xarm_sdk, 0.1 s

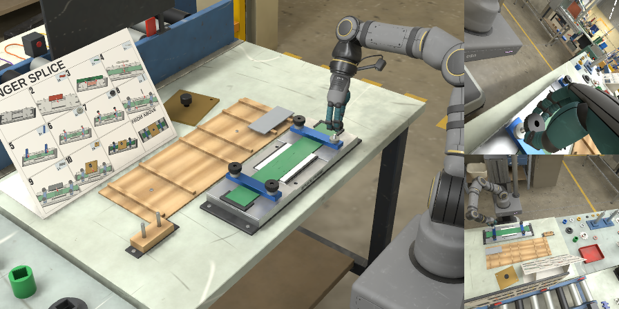R 416 -127 91, 0 -1 -100, -20 98 -1, 22, tips 12 21 105, 20 56 106, 5 56 105. Base. Camera -256 1040 953, 53 -62 -58, -77 -64 -2
arm.set_servo_cartesian([416.1, -126.5, 91.2, -179.6, -0.3, -168.7])
arm.set_gripper_position(237)
arm.move_thumb(12.3, 21.1, 104.6)
arm.move_index(20.0, 56.2, 105.6)
arm.move_middle(5.4, 56.0, 105.4)
base.move(0.0, 0.0, 0.0)

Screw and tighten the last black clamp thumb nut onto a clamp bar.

arm.set_servo_cartesian([417.4, -122.8, 81.9, -179.6, -0.3, -164.2])
arm.set_gripper_position(82)
arm.move_thumb(12.9, 32.1, 102.3)
arm.move_index(19.2, 50.7, 104.3)
arm.move_middle(5.3, 50.4, 103.6)
base.move(0.1, 0.1, 0.0)
